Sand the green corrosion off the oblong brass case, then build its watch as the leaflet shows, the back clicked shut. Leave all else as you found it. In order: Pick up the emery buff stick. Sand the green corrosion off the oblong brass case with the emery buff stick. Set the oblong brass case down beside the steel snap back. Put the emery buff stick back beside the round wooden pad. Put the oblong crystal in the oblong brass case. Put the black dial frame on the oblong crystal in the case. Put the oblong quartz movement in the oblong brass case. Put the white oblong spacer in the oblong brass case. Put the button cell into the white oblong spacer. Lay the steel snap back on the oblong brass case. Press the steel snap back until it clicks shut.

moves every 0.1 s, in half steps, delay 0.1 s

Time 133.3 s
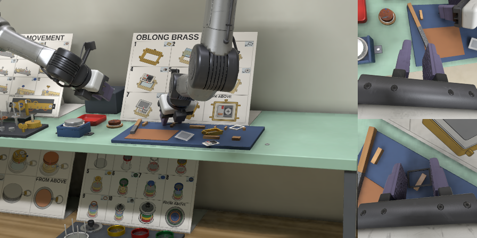C515 R488613685475568569594500534039e517556577 L445586659545558568583501445022e359526664

hold
R500492500500500500496
R500470500e479494488
R509454489502500501500e474490472
R528456464508496503500e493488444
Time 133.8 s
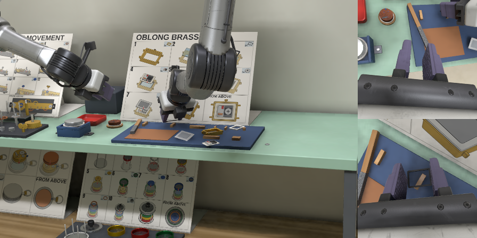C515 R489607685475567570594501534039e514555574 L445586659545558568583501445022e360526664

R555472439512494504500e522486423
R573486423516494505500e558486413
R577494418518494506500
R577498415518492506500
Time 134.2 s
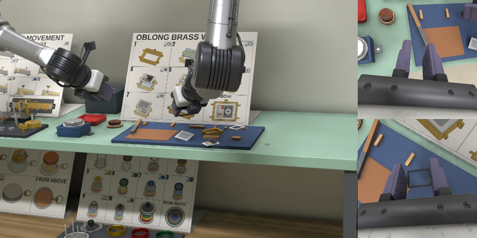C515 R504603668469557576592500538039e525552558 L445586659545558568583501445022e359526664

R577502415518492506500
R576506417518492509500
R568512424515492510500
R556518442511494506500
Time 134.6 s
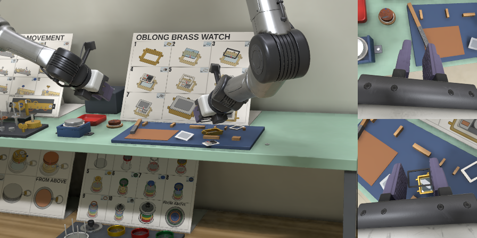C515 R517604653462547580590500543039e558544548 L445586659545558568583500445022e359526664

R538518461508496503500
R516512482
hold
hold
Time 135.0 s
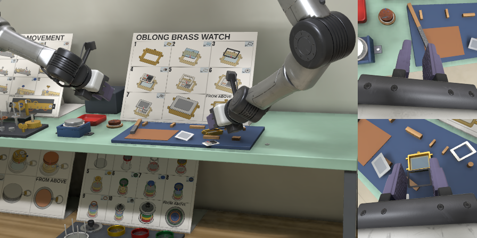C515 R522607648460544580590500544039e571540551 L445586659545558568583501445022e359526664

hold
R494504513
R489508524498500499500
R484510533
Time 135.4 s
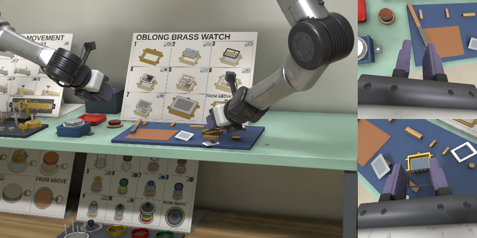C515 R521607650460544580590500544039e570542552 L445586659545558568583501445022e359526664

R482512532497500498500
R488512529
R490510523
R494506513
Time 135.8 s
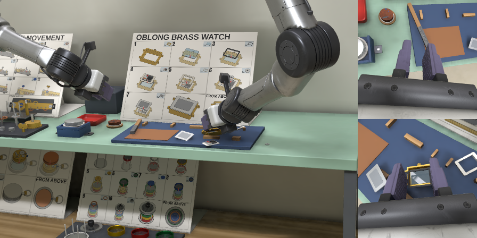C515 R518610656461546580590500544039e564546556 L445586659545558568583501445022e359526664

R498502503497500500500
R500500500
hold
R500500500500500500515
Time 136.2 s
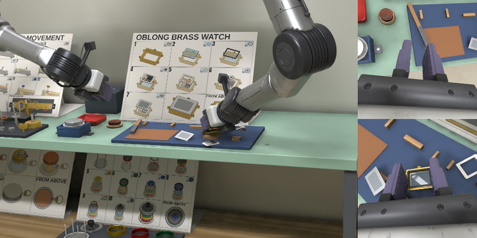C515 R517610657461547579590500544039e563546556 L445586659545558568583501445022e359526664

hold
hold
hold
hold
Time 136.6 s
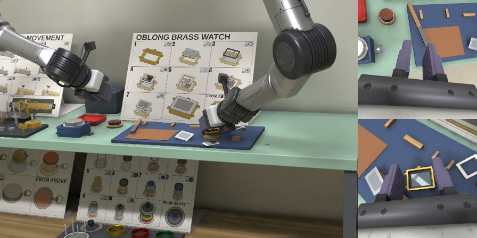C515 R517610657461547579590500544054e563546556 L445586659545558568583501445022e359526664

hold
R500496500
R500478500
R499462494
R497466462492502497500e463482440
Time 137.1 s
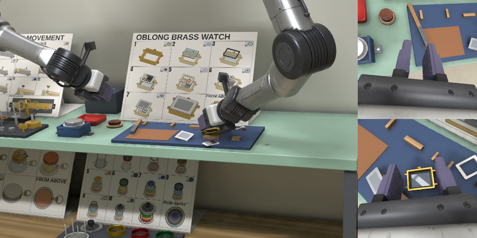C515 R517607657461547579590500544054e562545553 L445586659545558568583501445022e359526664

R496480428486502492500
R493500408480502490500
R495514409480500490500
R496522431485500493500
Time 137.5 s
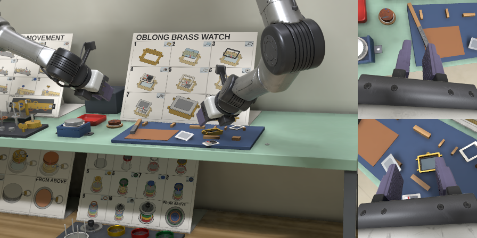C515 R516604642464557574590500543054e551539537 L445586659545558568583501445022e360525664

R497522452489500494500
R499514476
hold
hold
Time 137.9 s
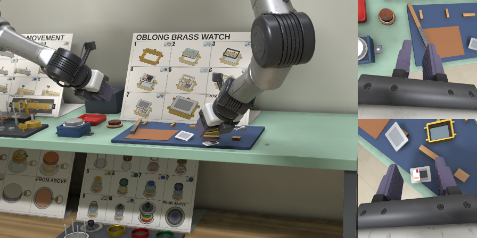C515 R516608633466563570590500544054e549537533 L445586659545558568583501445022e359525664

hold
R499508504
R497518508
R496522512
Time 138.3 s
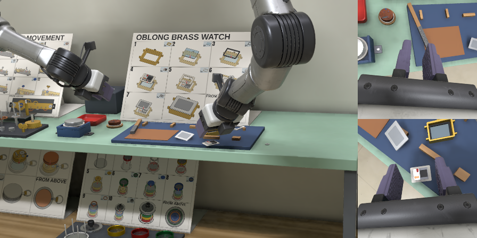C515 R516609634466563570590500544054e549538534 L445586659545558568583501445022e360525664

R495520509
R498518506
R499514504
R500508503
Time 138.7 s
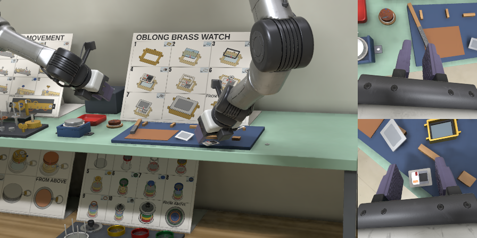C515 R515613636466563570590500544054e549540537 L445586659545558568583501445022e360525664

hold
hold
R500502500500502500481
hold
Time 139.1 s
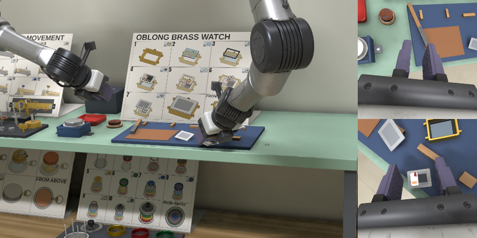C515 R515613636467563570590500543054e548540537 L445586659545558568583501445022e360525664

hold
hold
hold
hold
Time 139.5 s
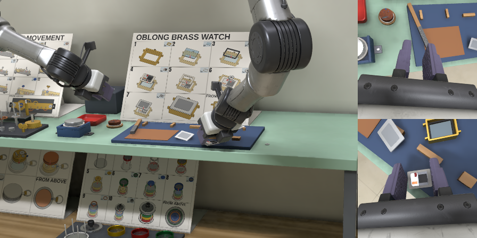C515 R515613636467563571590500543039e548540537 L445586659545558568583501445022e360525664

R500498497
R500486497
R502470501
R506454512e499492489
R512450527500498500500e502498497
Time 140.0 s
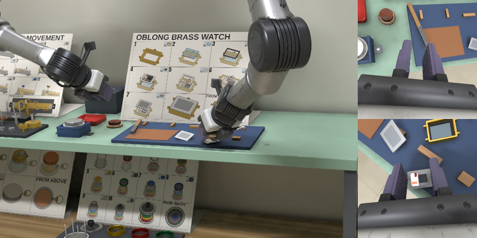C515 R515609636467563570590500543039e547539535 L445586659545558568583501445022e360525664

R523472546e513514523
R527498559
R525514555
R519516538
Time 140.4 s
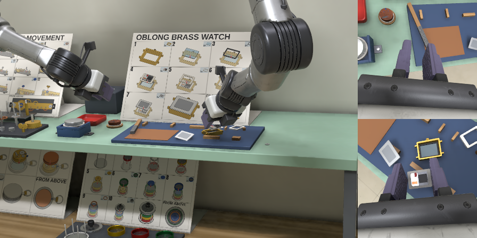C515 R520605646466563570590500544039e550543541 L445586659545558568583501445022e359526664

R509510515
hold
R500500500
hold
R499502502
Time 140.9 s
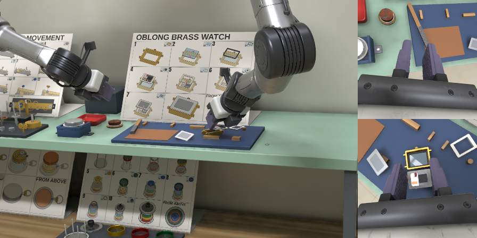C515 R522607649466563570590500544038e551544544 L445586659545558568583501445022e359526664

R493506512
R489510524
R484510533
R483510535
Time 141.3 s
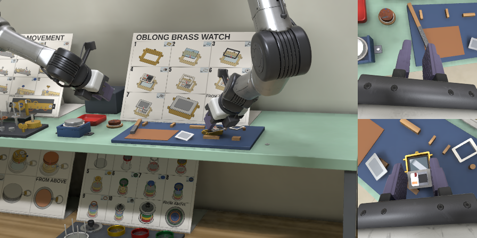C515 R520608653466563570590500544038e549546547 L445586659545558568583501445022e359526664

R485512529
R487510523
R494506511
hold
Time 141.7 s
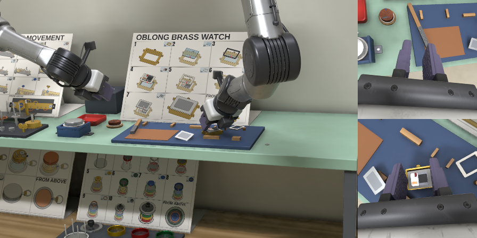C515 R517610658466563570590500544038e545549552 L445586659545558568583501445022e359526664

hold
hold
hold
R500500500500500500515
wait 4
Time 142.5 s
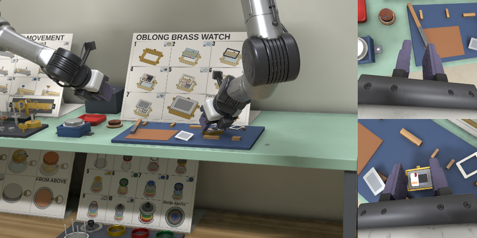C515 R517610658466563570590500544045e546549552 L445586659545558568583501445022e359526664

hold
hold
hold
R500490500
R500472500
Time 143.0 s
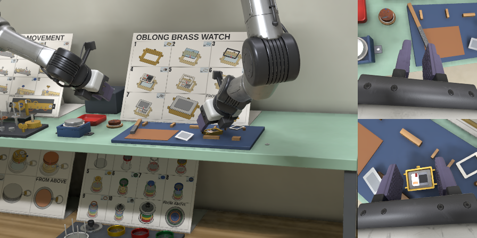C515 R517610658466563570590500544053e545549551 L445586659545558568583501445022e359526664

R511462506502494501500
R530468516502482501500
R549482526503472502500e634486552
R558492530503468502500e654474573
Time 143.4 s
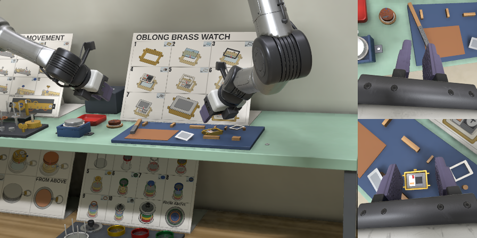C515 R522604661458562567585500553053e559547555 L445586659545558568583501445022e359526664

R557504527503468502500e648464586
R556514526503468502500e629458592
R551520522503474502500e592464580
R541518519502480501500
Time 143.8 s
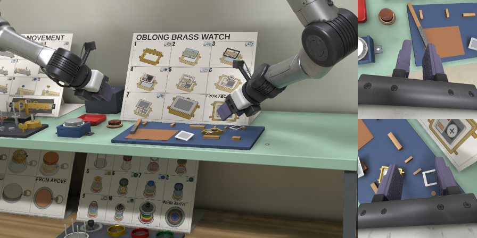C515 R535606667443559557570499571053e585540572 L446586659545557568583501445022e359525664

R521514509500488503500
R508506503
hold
hold
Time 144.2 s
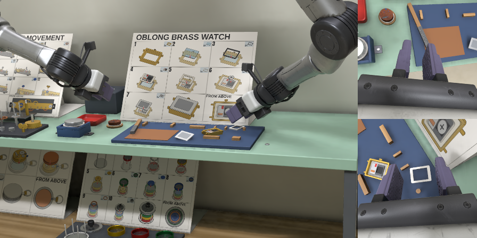C515 R537607668440559555567500574053e587539576 L445586659545558568583501445022e360525664

hold
R496510502
R493518505
R491522508
R491520508500498500500
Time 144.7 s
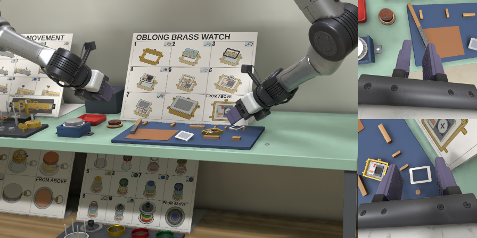C515 R536610668440559555567500574053e585541577 L445586659545558568583501445022e360525664

R493518505
R498514503
R499510502
hold
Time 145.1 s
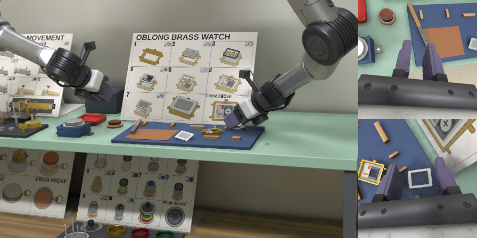C515 R535613669439558554567500574053e583543578 L445586659545558568583501445022e360525664

hold
hold
R501502498500500500482
hold
hold
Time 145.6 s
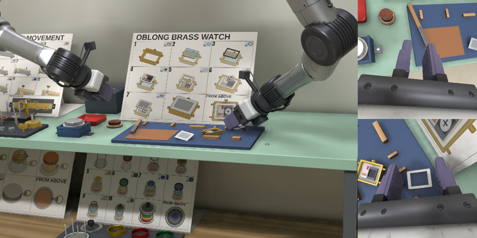C515 R535613670439558554567500574047e582543578 L445586659545558568583501445022e360525664

R498502499
hold
hold
R498498499498500499496
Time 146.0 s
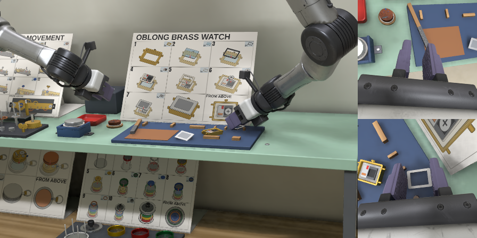C515 R535613670440558554567500574039e582543578 L445586659545558568583501445022e360525664

R498482499
R498464499500502500500
R491454485500508500500
R480454467500516500500
